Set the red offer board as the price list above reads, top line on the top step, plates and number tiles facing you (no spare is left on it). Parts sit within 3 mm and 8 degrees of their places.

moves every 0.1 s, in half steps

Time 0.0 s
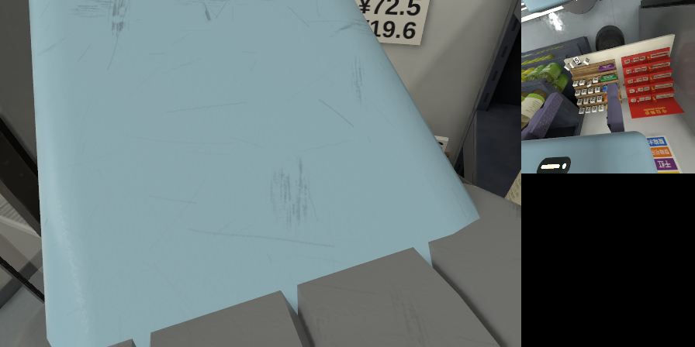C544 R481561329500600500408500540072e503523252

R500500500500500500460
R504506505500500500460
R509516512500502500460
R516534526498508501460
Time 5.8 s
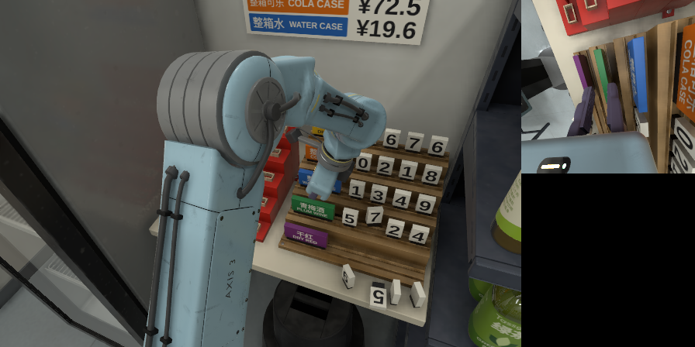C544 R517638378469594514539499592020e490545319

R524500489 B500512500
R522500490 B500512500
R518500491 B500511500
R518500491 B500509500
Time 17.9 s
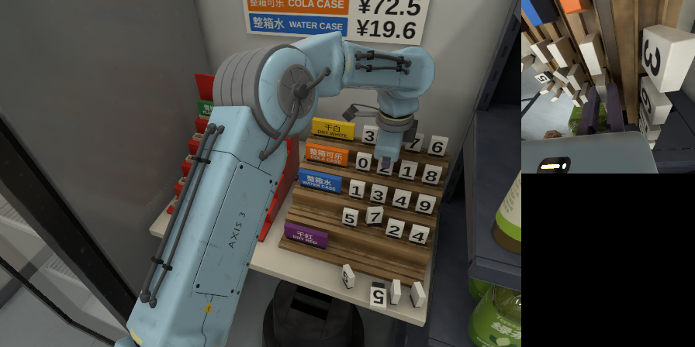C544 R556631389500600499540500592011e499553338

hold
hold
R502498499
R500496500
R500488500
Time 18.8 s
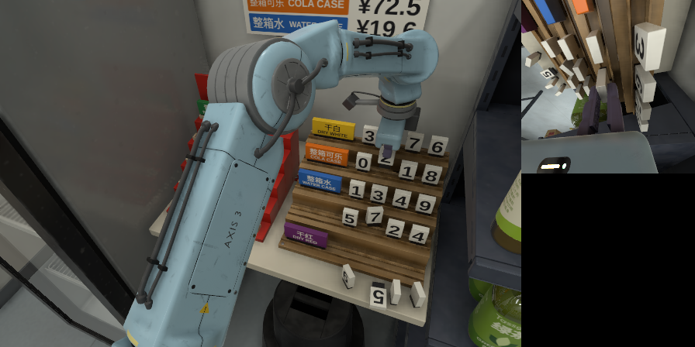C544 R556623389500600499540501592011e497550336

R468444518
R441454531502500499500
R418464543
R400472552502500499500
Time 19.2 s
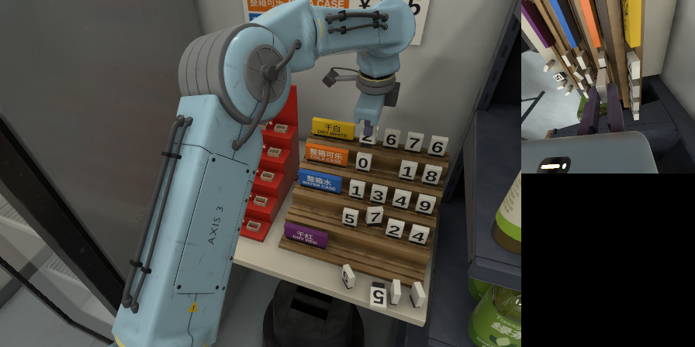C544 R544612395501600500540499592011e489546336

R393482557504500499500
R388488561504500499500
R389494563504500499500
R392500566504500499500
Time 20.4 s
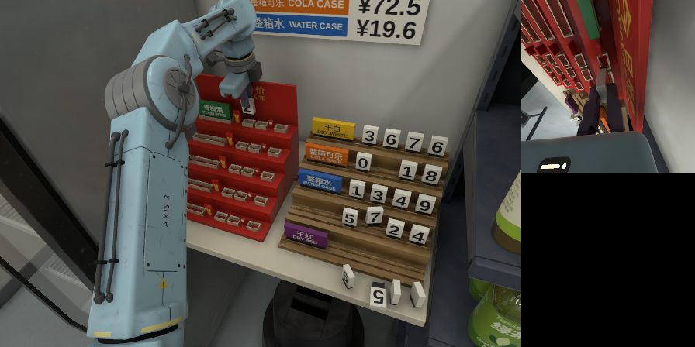C544 R482615434504600507540492591011e460560352

R491522505
R497514503
hold
hold
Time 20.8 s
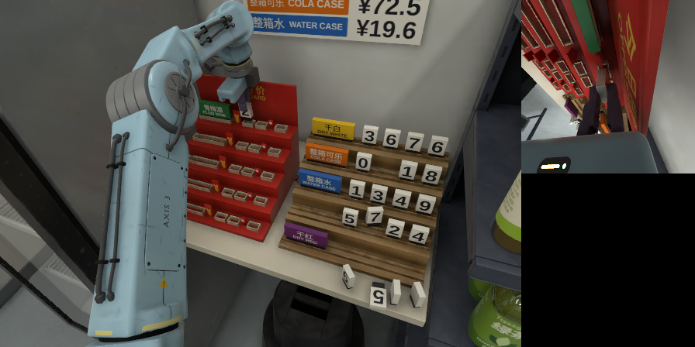C544 R480618435503600507540492591011e459562352

hold
R502504499499500498500
R502508499
R500512500499500498500
R500514500
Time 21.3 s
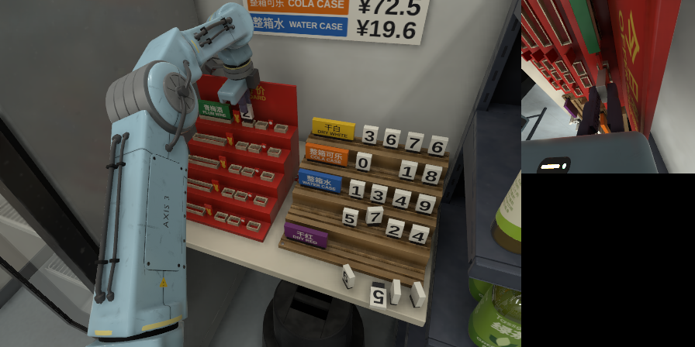C544 R481619435504600507540492591011e459562353

R500516500
R500514500
hold
hold
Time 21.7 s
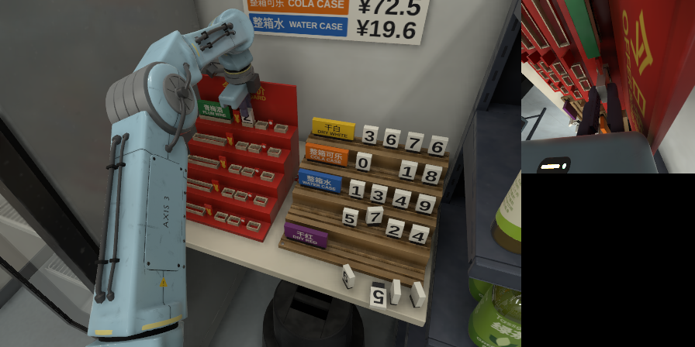C544 R481622435505600507540492591011e458563353

hold
R500500500500500500510
R500500500500500500509
hold
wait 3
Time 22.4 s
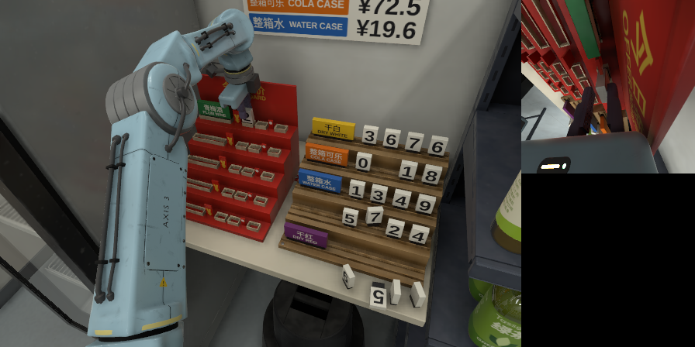C544 R481622435505600507540492591020e458563353

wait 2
R500498500
R500494500
R502486499
R504476499
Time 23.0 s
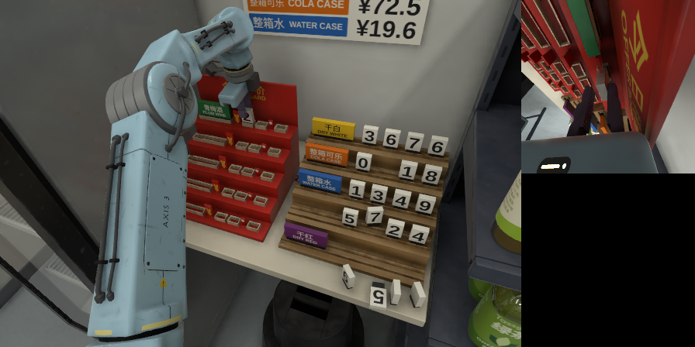C544 R481621435505600507540492591020e459562353

R514472493
R534474483
R559474469
R583476458498500501500
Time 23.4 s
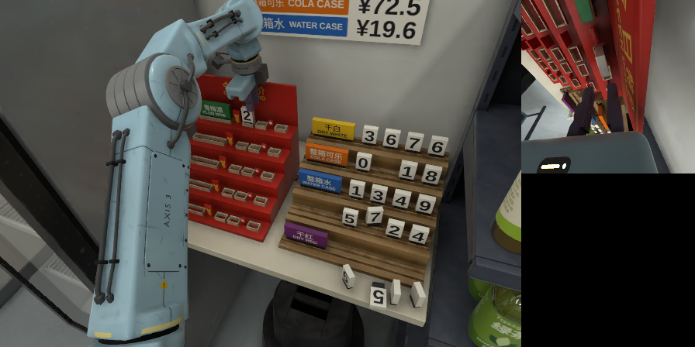C544 R488615431505600507540492591020e462557350

R596480454496500501500
R605484450496500501500
R609486449496500501500
R609488449497500503500
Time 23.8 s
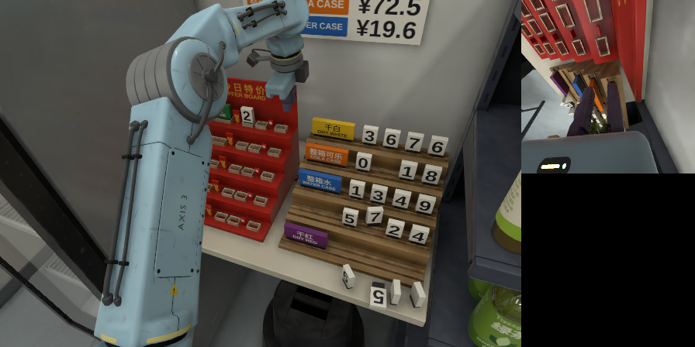C544 R511611420504600505540494591020e473552345

R608496453495500504500
R610500457
R612504458496500501500
R613508460496500501500
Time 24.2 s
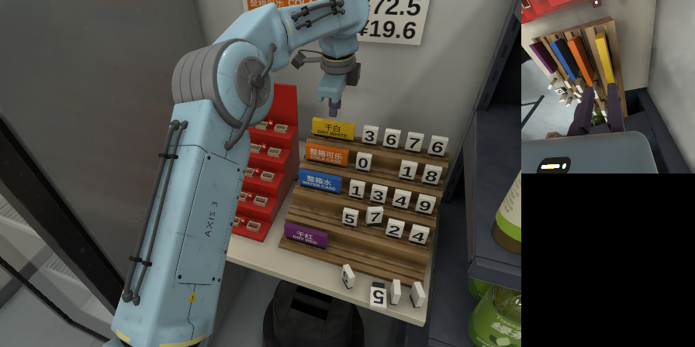C544 R535610410501600502540498592020e488553343

R608512464496500501500
R595514469496500501500
R576512474
R555514482
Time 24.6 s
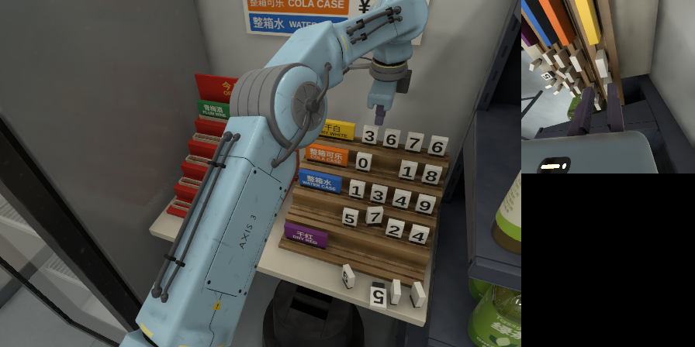C544 R556613403500600499540501592020e503562342

R534514489
R519516495
R511512496
hold
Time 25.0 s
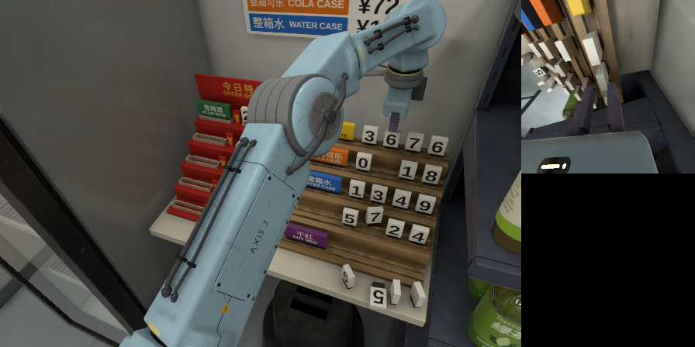C544 R562616401500600500540500592020e507564341

R500500500
hold
hold
R500510500
R500518500
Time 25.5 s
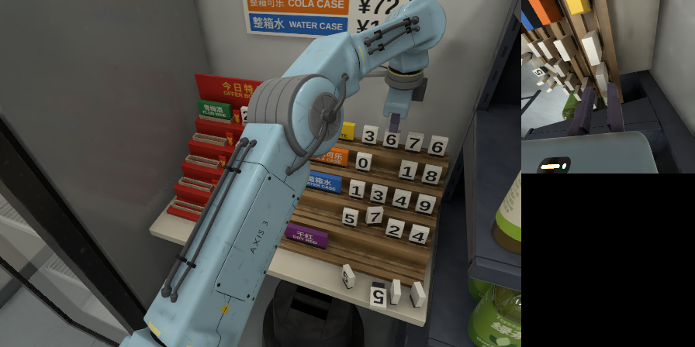C544 R562617401500600500540500592020e507564341

R500522500
R497520499
R497516497
R499512496500500500487
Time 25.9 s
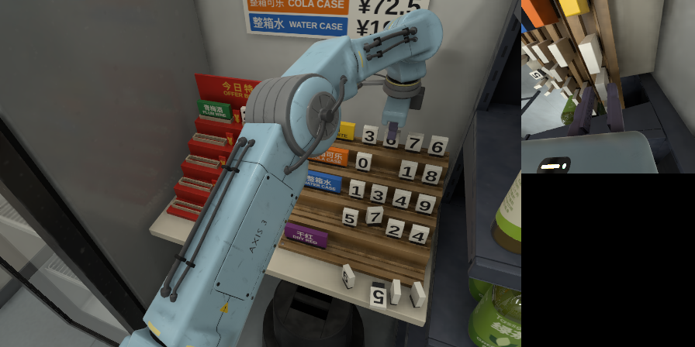C544 R561621401500600500540500592020e506564342

R499508496
R499504498
hold
hold
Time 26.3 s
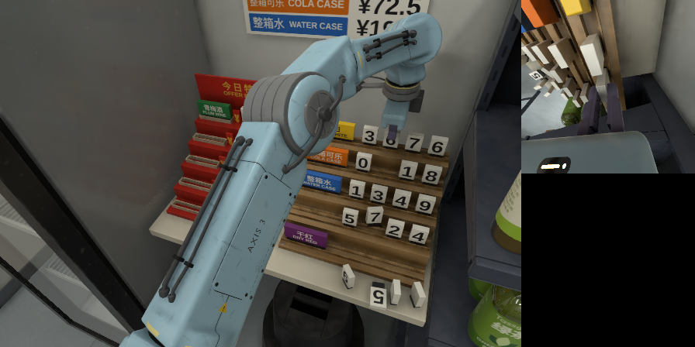C544 R561622401500600500540500592011e506564342

R501500502
R501498502
R502488499
R501476497
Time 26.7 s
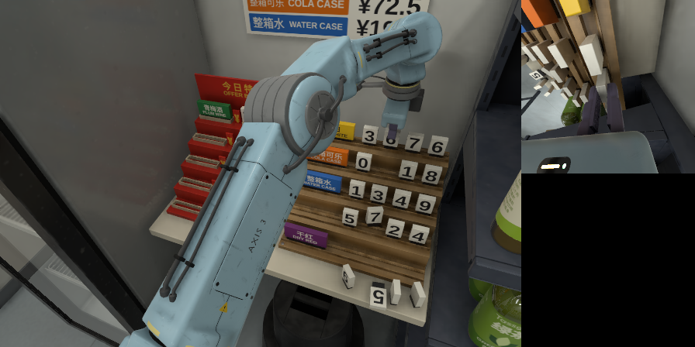C544 R561621401500600500540500592011e506564342

R500460500
R496448501
R487444505
R471446509
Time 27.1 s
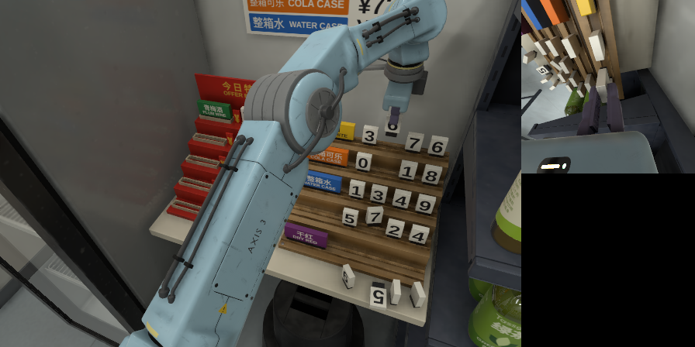C544 R560611401500600500540500592011e506562340

R447458518
R424466526502500499500
R404478534
R392488536504500499500
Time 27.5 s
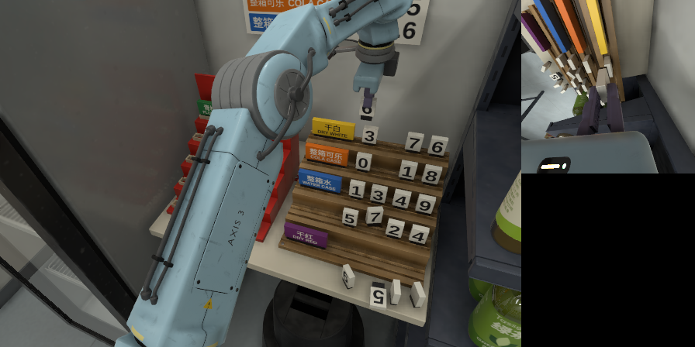C544 R545603406501600501540499592011e495555341

R385496541504500499500
R384498543504500499500
R388506548504500499500
R389512550504500499500
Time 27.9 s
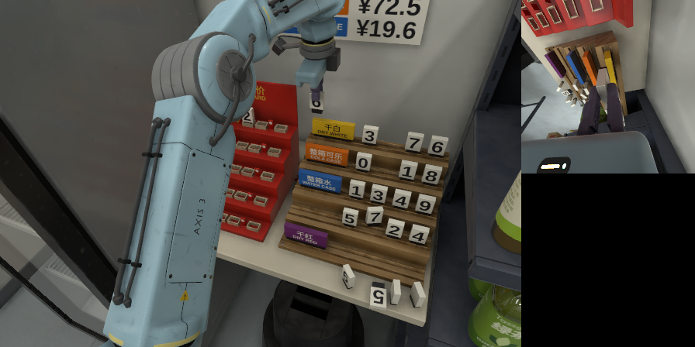C544 R519603416502600504540496592011e479550343

R392518553504500499500
R394524554504500499500
R407530548504500499500
R427536538504500499500
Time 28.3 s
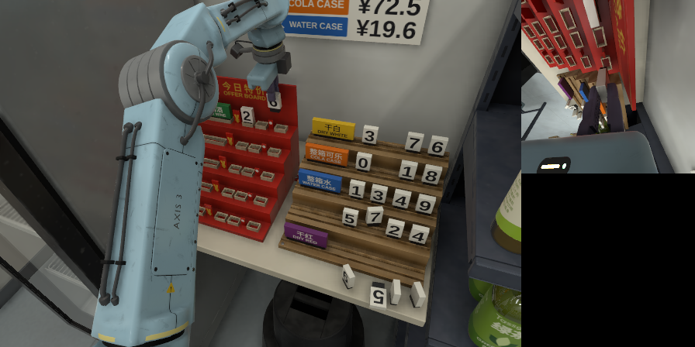C544 R497608427504600506540493591011e467554348

R450538527
R471538515
R489530506
R496524501
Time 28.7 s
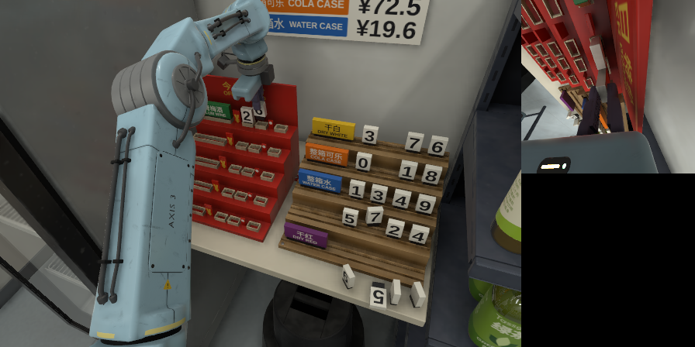C544 R489616431504600507540492591011e463558350

R500514500
hold
hold
hold
R500504500
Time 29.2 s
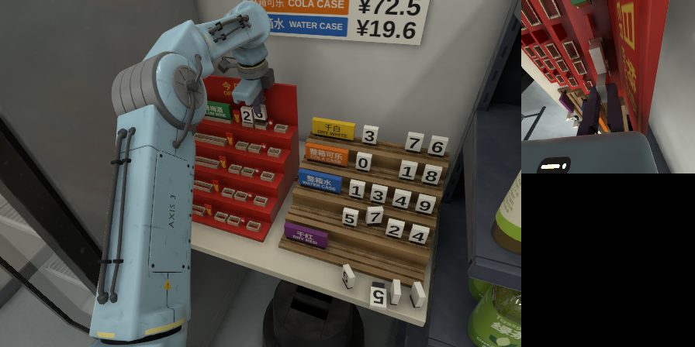C544 R489618431504600507540492591011e463558350

R500508500
R500514500
R500514500
R500514500e491504503
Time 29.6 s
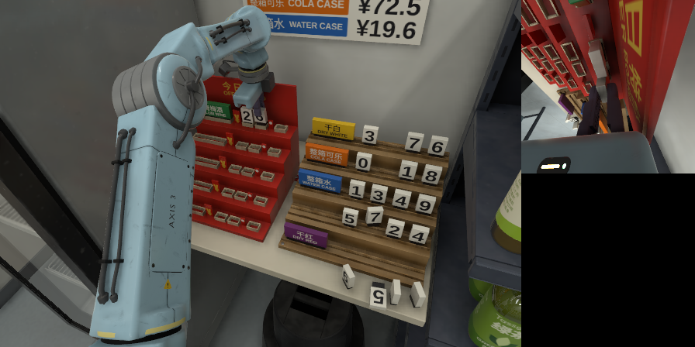C544 R489620431504600507540492591011e463559351

R500512500
R500508500
hold
hold
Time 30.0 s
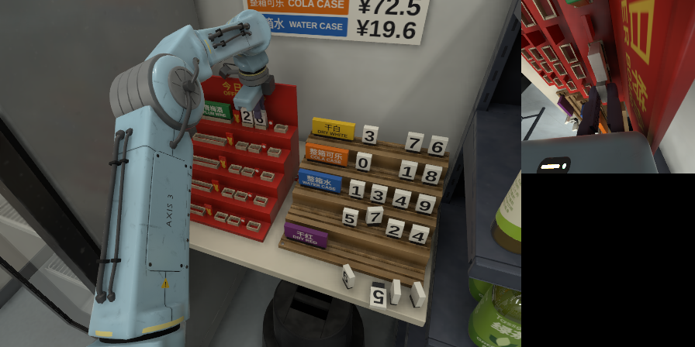C544 R489622431504600507540492591011e462559351

R500502500500500500510
R500502500500500500509
hold
hold
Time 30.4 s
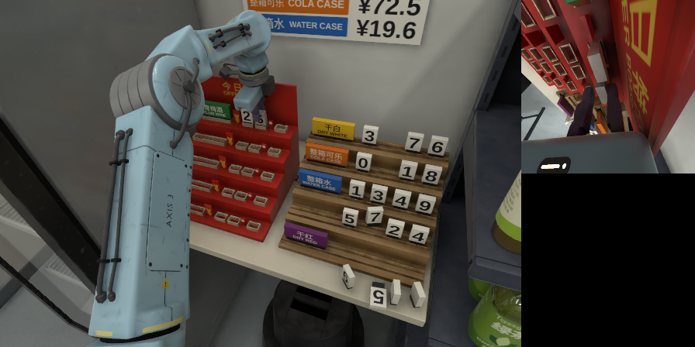C544 R489622431504600507540492591020e462559351

R500496500
R500492500
R502484499
R501474497
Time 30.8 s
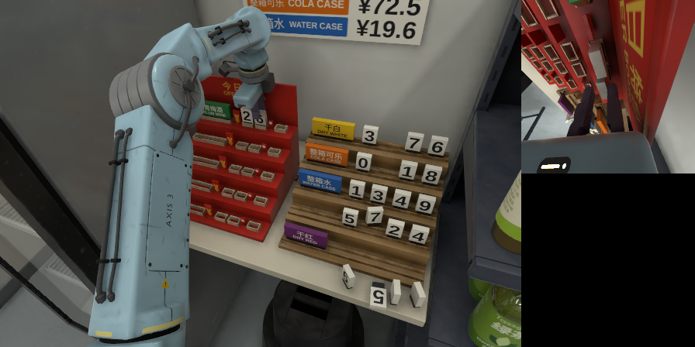C544 R489620431504600507540492591020e462559351

R506472487
R515476471500498500500
R530488448499488503500
R544502424500476504500
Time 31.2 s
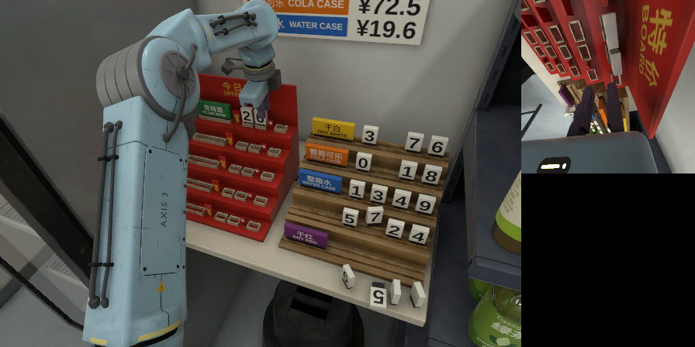C544 R494616423502600507534493594020e463551346

R552516406501464508500
R557524395500448511500
R558528393496440512500
R558530393496438512500
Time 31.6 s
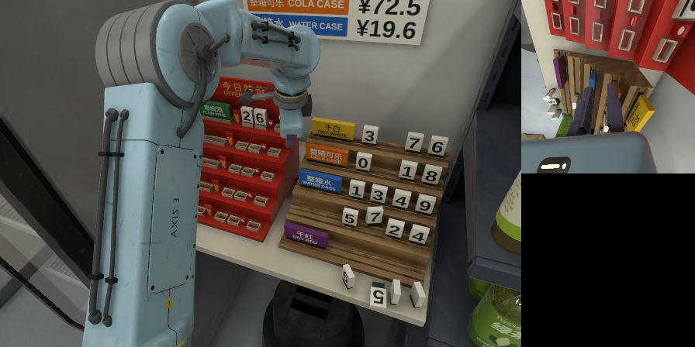C544 R506622399491599505495494600020e473538333

R558532393494436513500
R560534392492434512500
R561540394491434510500
R563542393491434510500
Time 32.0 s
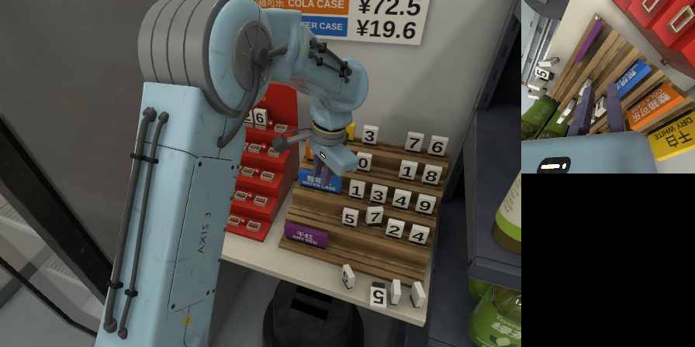C544 R520630376483598493448497585020e487534325

R562542398488436509500
R564546397488436507500
R564548397487436505500
R565550399487436505500
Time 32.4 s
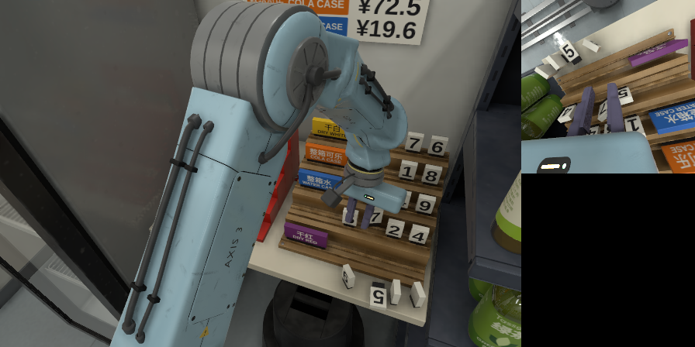C544 R534640353485596476414499551020e499536321

R563550406488442502500
R559548412492456501500
R547542427494472500500
R534532449496486500500
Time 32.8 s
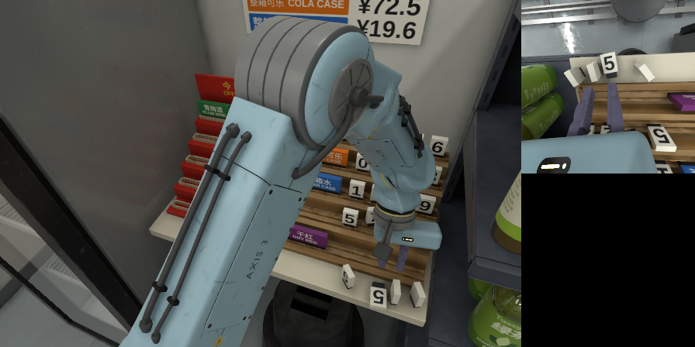C544 R546650335492594467403499523020e508540318

R521526471499494498500
R513524482499498498500
R507516491
hold
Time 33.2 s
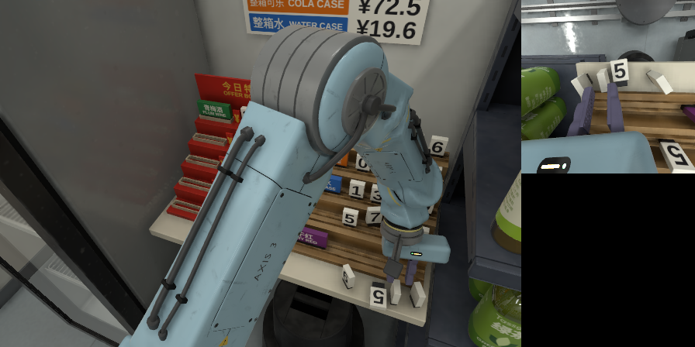C544 R548654332493594467402500522020e511542319

hold
hold
hold
R498512501
R498524501500498500500
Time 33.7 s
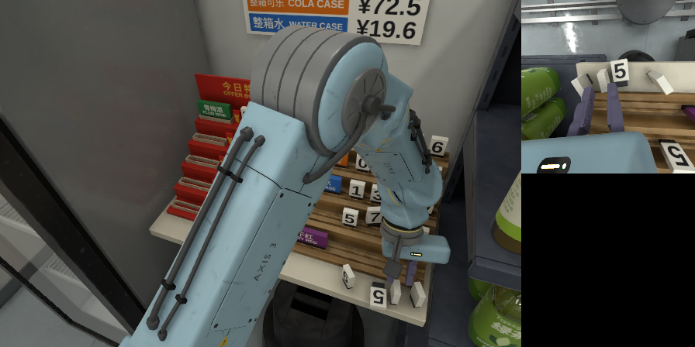C544 R548655332493594467402500522020e511542319

R500528500
R502522499
R504516500
R506514500500500500487
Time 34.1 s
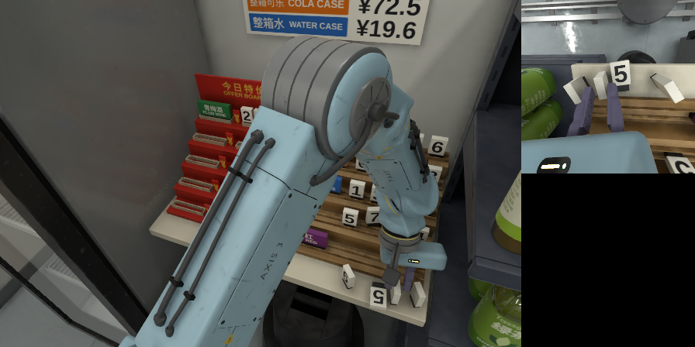C544 R548660332493594467402500521020e513546321

hold
hold
hold
hold
